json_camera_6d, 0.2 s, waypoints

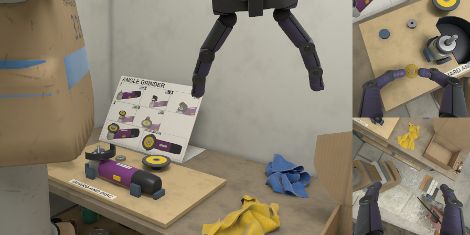R 101 -43 472, 14 82 56, 98 -4 -18, 126, tips 0 -74 146, 0 74 147. L -350 98 1243, 38 77 50, 55 25 -80, 24, tips 0 21 130, 0 -19 131. Base. Camera 1316, 4 -96 -27
{"right": {"position": [0.101, -0.043, 0.472], "rotation": [0.127, -0.571, 0.811, 0.982, -0.042, -0.183], "gripper": 0.126, "thumb": [0.000, -0.074, 0.146], "index": [0.000, 0.074, 0.147]}, "left": {"position": [-0.350, 0.098, 1.243], "rotation": [0.742, -0.583, 0.331, 0.549, 0.247, -0.798], "gripper": 0.024, "thumb": [0.000, 0.021, 0.130], "index": [0.000, -0.019, 0.131]}, "base": [0.000, 0.000, 0.000]}

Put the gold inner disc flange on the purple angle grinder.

{"right": {"position": [0.101, -0.043, 0.471], "rotation": [0.127, -0.573, 0.810, 0.982, -0.042, -0.183], "gripper": 0.126, "thumb": [0.000, -0.074, 0.146], "index": [0.000, 0.074, 0.147]}, "left": {"position": [-0.324, 0.072, 1.225], "rotation": [0.742, -0.584, 0.329, 0.548, 0.246, -0.800], "gripper": 0.008, "thumb": [0.000, 0.014, 0.127], "index": [0.000, -0.008, 0.125]}, "base": [0.000, 0.000, 0.000]}
